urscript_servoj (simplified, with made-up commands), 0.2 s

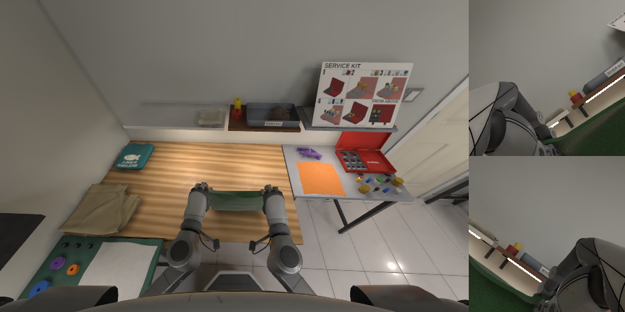R joints -22 19 -41 121 -85 -38 85, 433 -121 295, 79 1 -62, 62 1 79, 0, tips 17 42 135, 25 53 135, 8 55 137, -11 51 132. L joints -16 23 -44 120 -80 -38 85, 444 102 295, 78 -8 -61, -61 6 -79, 0, tips 17 -41 135, 25 -52 135, 6 -53 136, -11 -51 131. Torso joints 931. Base. Head 0 48. Camera 130 0 848, 67 0 -74, 0 -100 0
right: servoj([-0.3771, 0.3301, -0.7131, 2.1084, -1.4762, -0.6551, 1.4812])
right: rq_move(255)
right: set_thumb([0.017, 0.042, 0.135])
right: set_index([0.025, 0.053, 0.135])
right: set_middle([0.008, 0.055, 0.137])
right: set_ring([-0.011, 0.051, 0.132])
left: servoj([-0.2847, 0.4020, -0.7761, 2.0967, -1.4034, -0.6705, 1.4835])
left: rq_move(255)
left: set_thumb([0.017, -0.041, 0.135])
left: set_index([0.025, -0.052, 0.135])
left: set_middle([0.006, -0.053, 0.136])
left: set_ring([-0.011, -0.051, 0.131])
set_torso([0.931])
set_base([0.000, 0.000, 0.0000])
set_head([-0.0015, 0.8391])

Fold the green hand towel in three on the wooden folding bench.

right: servoj([-0.3545, 0.3057, -0.7052, 2.1500, -1.4000, -0.6606, 1.3749])
right: set_thumb([0.024, 0.087, 0.109])
right: set_index([0.018, 0.028, 0.122])
right: set_middle([0.005, 0.038, 0.128])
right: set_ring([-0.011, 0.052, 0.132])
left: servoj([-0.2595, 0.3787, -0.7703, 2.1334, -1.3389, -0.6847, 1.3911])
left: set_thumb([0.024, -0.086, 0.109])
left: set_index([0.018, -0.028, 0.122])
left: set_middle([0.005, -0.038, 0.128])
set_base([0.000, 0.000, 0.0003])
